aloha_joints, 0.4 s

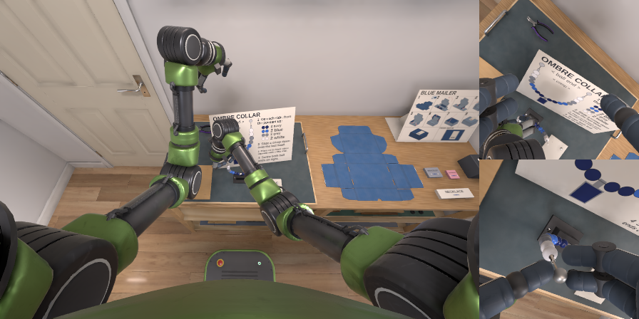R joints -31 25 74 25 -102 86, 541 63 981, 17 -20 -96, 62 -74 27, 7, tips 0 -13 129, 12 11 131, -12 12 131. L joints -11 37 113 20 -97 141, 666 97 1328, 41 7 -91, 56 -81 18, 72, tips 0 45 145, 12 -43 147, -12 -44 146. Torso joints 780. Base. Camera 102 1 1769, 50 1 -87, 1 -100 0
[-0.185, 0.638, 1.977, 0.343, -1.697, 2.456, 0.57, 0.000, 0.045, 0.145, 0.012, -0.043, 0.147, -0.012, -0.044, 0.146, -0.539, 0.443, 1.287, 0.433, -1.777, 1.496, 0.06, 0.000, -0.013, 0.129, 0.012, 0.011, 0.131, -0.012, 0.012, 0.131, 0.780, 0.000, 0.000, 0.000]

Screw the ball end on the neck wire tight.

[-0.185, 0.638, 1.977, 0.343, -1.697, 2.456, 0.57, 0.000, 0.045, 0.145, 0.012, -0.043, 0.147, -0.012, -0.044, 0.146, -0.539, 0.443, 1.287, 0.433, -1.777, 1.496, 0.00, 0.000, -0.008, 0.127, 0.012, 0.006, 0.129, -0.012, 0.007, 0.129, 0.780, 0.000, 0.000, 0.000]
